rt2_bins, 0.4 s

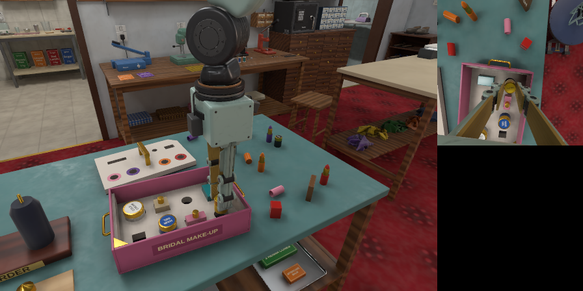R 624 523 84, 0 -1 -100, -99 11 0, 31. Camera 228 739 478, 76 -41 -50, -47 -88 0

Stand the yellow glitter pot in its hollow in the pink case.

0 128 128 123 128 128 128 221
